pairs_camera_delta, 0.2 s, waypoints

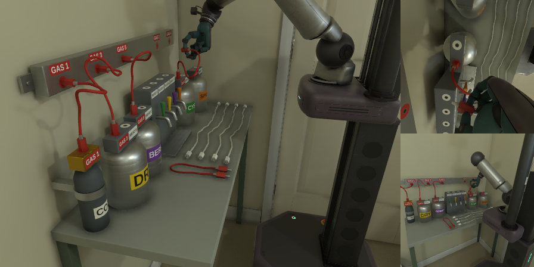R -60 -310 1128, -68 58 -44, 27 76 59, 2, tips 18 34 106, 18 58 107, 7 45 63, -10 43 56, -22 41 51. Base. Camera 508, 0 -91 -41

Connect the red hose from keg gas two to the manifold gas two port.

position x=-1 y=-4 z=-12 rotation rx=+6.5 ry=-10.7 rz=-0.6 grip=-2 thumb thumb_x=+3 thumb_y=+21 thumb_z=-14 index index_x=+5 index_y=-21 index_z=-13 middle middle_x=+0 middle_y=+0 middle_z=+0 ring ring_x=+0 ring_y=+0 ring_z=+0 little little_x=+0 little_y=+0 little_z=+0 | base forward=+0 left=+0 turn_left=+0.0
